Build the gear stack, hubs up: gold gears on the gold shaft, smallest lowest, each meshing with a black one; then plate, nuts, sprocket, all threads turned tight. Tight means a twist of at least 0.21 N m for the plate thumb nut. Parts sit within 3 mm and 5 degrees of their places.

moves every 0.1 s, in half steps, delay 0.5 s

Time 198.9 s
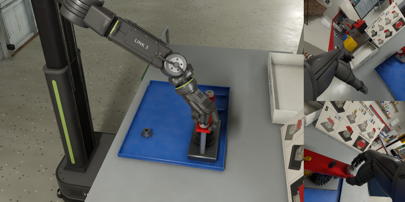C535 R533660450500600500583500444038t513514604i520565606m505564605r492534553l481533548e450577479 L532575552500600500402500522081t513510603i518411604m503410605r489410602l476412586e497518633

R499496506500456498500
R497496507500470498500
hold
R497496505500494500500
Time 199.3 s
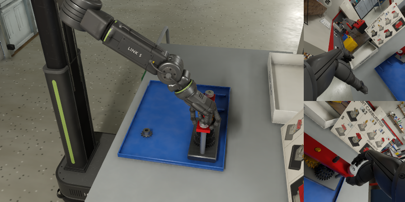C535 R533660450500600500596500471038t513514604i520565606m505564605r492534555l482533549e449579478 L532575552500600500402500522081t513510603i518411604m503410605r489410602l476412586e497518633

hold
hold
hold
Rt500506500i500494500m500495500
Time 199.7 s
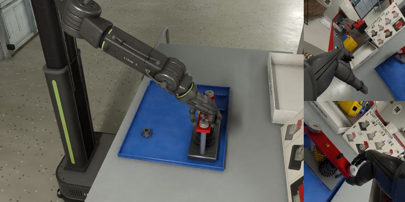C535 R533659450500600500600500496038t513514604i520565606m505564605r492533555l482532550e448585479 L532575552500600500402500522081t513510603i518411604m503410605r489410602l476412586e497518633

Rt500511500i500488500m500489500
Rt500503500i500497500m500498500
Rt501513497i499494498m500494498r500500499l500501499
Rt502522492i499489496m499490495r500500497l501500498
Rt503529488i498485495m499486494l501500498
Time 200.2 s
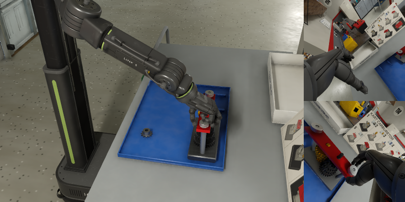C535 R533659450500600500600500498038t513514604i520564606m505564605r492533555l482532550e448585479 L532575552500600500402500522081t513510603i518411604m503410605r489410602l476412586e497518633

Rt501520493i499489497m499490497l501500498
R498496502m500490497r500500498l501500498
Rt501518494i499489497r500500498
Rr500500498l500500498
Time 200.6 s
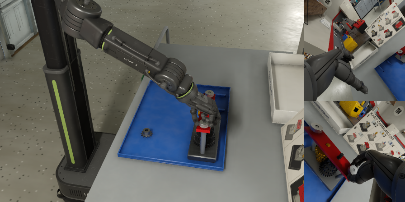C535 R533660450500600500600500498022t513523604i519558605m505558605r492533555l482533550e448585479 L532575552500600500402500522081t513510603i518411604m503410605r489410602l476412586e497518633

hold
Rt501519493r500500498l500500498
R498496502500510500500t501521492i498489497m500489496r500500498
R500496502500530500500t501524490i498487496m500488495l500501498
R500496502498546500500t501522492i498488497m500489496r500501498
R500496500498554500500t501521492i498489497e516456500
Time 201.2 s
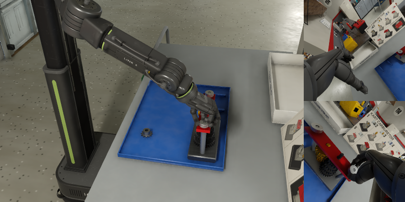C535 R533660451500600500600500498020t513524604i520556605m505558605r492533551l483533546e449586479 L532575552500600500402500522081t513510603i518411604m503410605r489410602l476412586e497518633

R498496498500554500500t504524490i498489496m499488495l500501499
R495496497500552500500t506527489i498488496m498486495r499501499e514476502
R495496497500546498500t508528488m498485494
R495496497498540498500t510528488r499501500l500501500
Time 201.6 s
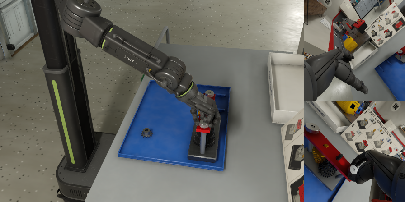C535 R533660451500600500599500487020t512524604i520556605m506557605r492533549l482533544e448584479 L532575552500600500402500522081t513510603i518411604m503410605r489410602l476412586e497518633

R495496495498528498500t511527489m500487495r500501500e504510501
R495496497498516500500
R495496497t512525490i497490496m500488495r500501500
Rt513524491i497490497
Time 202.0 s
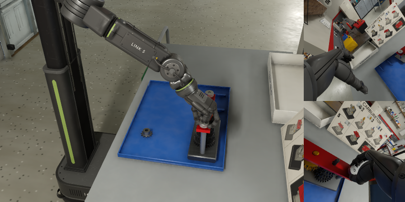C535 R534660451499600500590501456019t507524603i520554605m505557605r492534547l482535543e450577479 L532575552500600500402500522081t513510603i518411604m503410605r489410602l476412586e497518633

Rt513523491m499489496
Rt514523491i497491497
Rt507512497i498495498m499494498
Rt499500500i500499500m500499500
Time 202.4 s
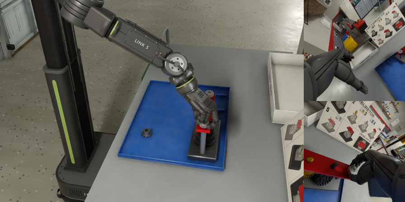C535 R534660451500600500582499443019t507524603i521554605m506557605r492535547l482535543e450578479 L532575552500600500402500522081t513510603i518411604m503410605r489410602l476412586e497518632

Rt499499500i500501500m500501500
Rt499499500m500502500
Rt499499500i500501500m500503500
Rt499498500i500502500m500504500
